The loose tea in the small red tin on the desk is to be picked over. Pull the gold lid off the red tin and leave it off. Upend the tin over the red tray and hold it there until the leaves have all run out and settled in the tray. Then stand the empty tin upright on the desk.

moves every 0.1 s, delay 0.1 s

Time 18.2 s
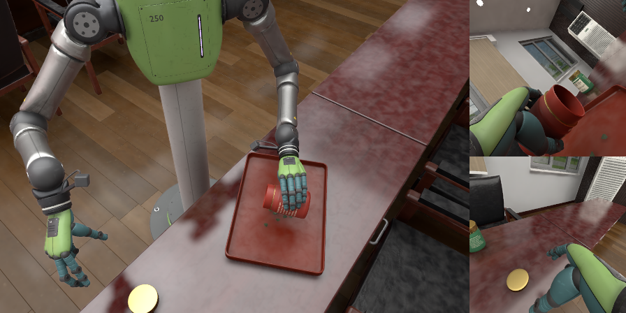C550 R417692334545589493483500401096t515490624i524603625m506604625r490541566l479539560e351676428 L537709384505568426508573568070t517497624i521412625m504411625r487411621l472414609e548691521

L461497481502501519500e487511478
L461497480503501518500e483511477
L459497480503501519500e479512476
L458497480503500519500e476511476
L458498480503500519500
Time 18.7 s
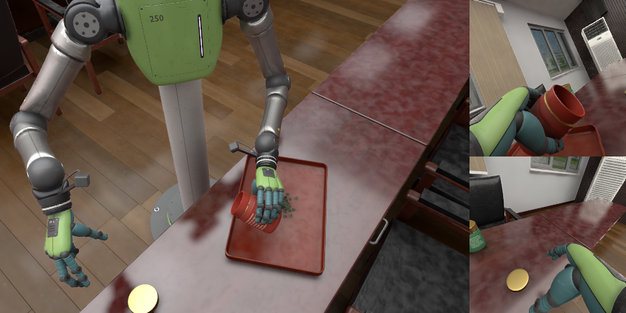C550 R417692334545589493483500401096t515490624i524603625m506604625r490541566l479539560e351676428 L513707373479568430482568571070t517497624i521412625m504411625r487411621l472414609e540697508

L460499480503501518500
L460500480503501518500
L462500481504500519500
L463502482504500519500
L466503483504500518500
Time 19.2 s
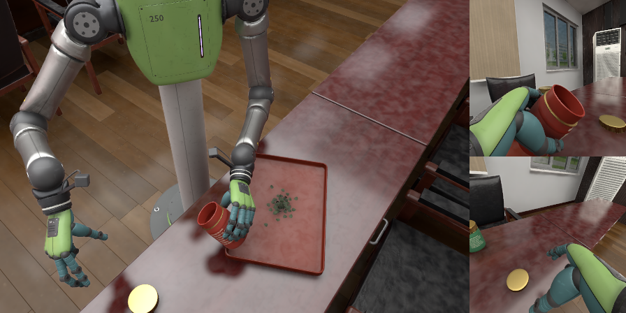C550 R417692334545589492483500401096t515490624i524603625m506604625r490541566l479539560e351676428 L488708361453559435459550576070t517496624i521412625m504411625r487411621l472414609e521702493

L469504485504501518500
L472504486504501519500
L477505488505500518500
L481506490505500518500
L485507492505500518500
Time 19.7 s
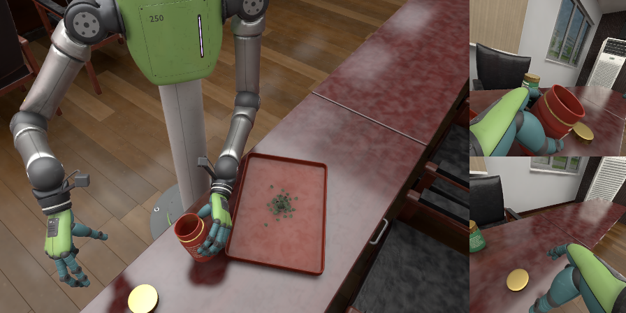C550 R417692334545589493483500401096t515490624i524603625m506604625r490541566l479539560e351676428 L473710354433544440446526580070t517496624i521412625m504411625r487411621l472414609e510702485

L486508493505500518500
L487510493505501518500e502498489
L488513493505501517500e507497488
L491517495504500512500e505498491
L493518498502500506500
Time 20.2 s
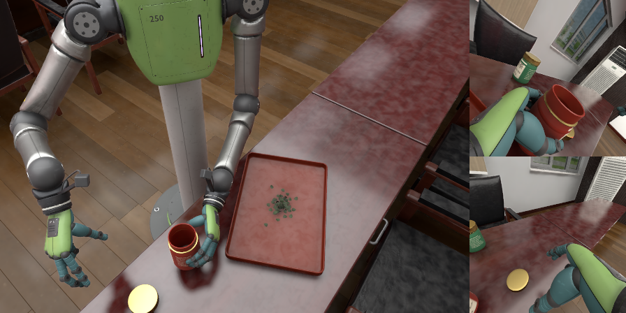C550 R417692334545589493483500401096t515490624i524603625m506604625r490541566l479539560e351676428 L466715351422528444442503581070t517496624i521412625m504411625r487411621l472414609e510701481

L497516499
L499514500
hold
L500502500
hold
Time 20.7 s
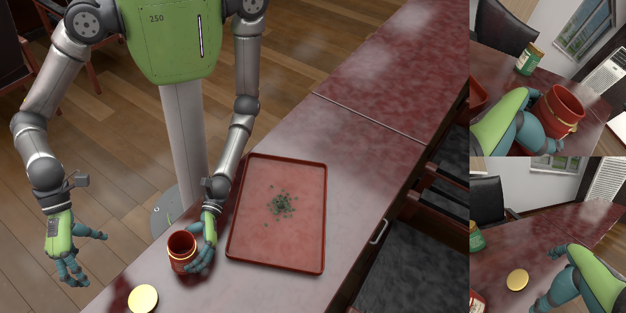C550 R417692334545589493483500401096t515490624i524603625m506604625r490541566l479539560e351676428 L465721351421526444442500582070t517497624i521412625m504411625r487411621l472414609e510700478

hold
Lt500466496i500518499m500510499r500504500l500501500
Lt500488500i500506500m500503500r500501500
Lt500501500i500499500m500499500r500499500l500499500
Lt500501500i500499500m500499500r500498500l501501501
Lt500501500i500498500m500498500r500498500l501500500
Lt500501500i500498500m500497500r500497500
Lt499505500i500495500m500494500r500495500l499492498
Lt498509500i500490500m500490500r500490500l499486495
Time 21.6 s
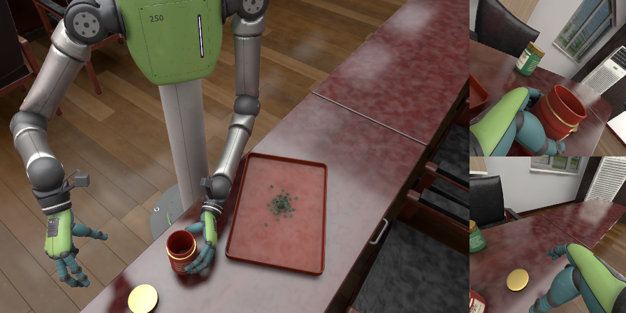C550 R417692334545589493483500401096t515490624i524603625m506604625r490541566l479539560e351676428 L465722351421526444442500582077t517501624i521409625m504408625r487408621l473413609e510700478

Lt498510499i500488500m500488500r500488500l499486494
Lt499506500m500493500r500492500
Lt500501500
hold
L501499500t500499500
